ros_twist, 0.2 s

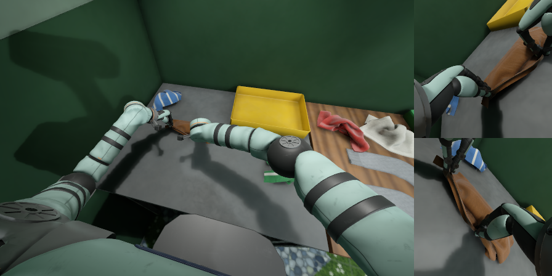R 519 180 796, -1 9 -100, 98 21 0, 0, tips 13 33 105, 18 42 105, 4 40 104. L 538 326 828, 6 -11 -99, -97 21 -8, 0, tips 13 -35 106, 18 -44 106, 4 -41 105. Base. Head 14 49. Camera 122 22 1381, 56 16 -81, 25 -97 -2

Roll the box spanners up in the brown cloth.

right_twist: {linear: {x: 0.010, y: -0.002, z: 0.031}, angular: {x: 0.00, y: 0.00, z: 0.00}}
right_gripper: {position: 0.000}
right_thumb: {thumb_x: 0.000, thumb_y: 0.000, thumb_z: 0.000}
right_index: {index_x: 0.000, index_y: 0.000, index_z: 0.000}
right_middle: {middle_x: 0.000, middle_y: 0.000, middle_z: 0.000}
left_twist: {linear: {x: 0.000, y: 0.000, z: 0.000}, angular: {x: 0.00, y: 0.00, z: 0.00}}
left_gripper: {position: 0.000}
left_thumb: {thumb_x: 0.000, thumb_y: 0.000, thumb_z: 0.000}
left_index: {index_x: 0.000, index_y: 0.000, index_z: 0.000}
left_middle: {middle_x: 0.000, middle_y: 0.000, middle_z: 0.000}
cmd_vel: {linear: {x: 0.000, y: 0.000}, angular: {z: 0.00}}
head: {pan: 0.00, tilt: 0.00}
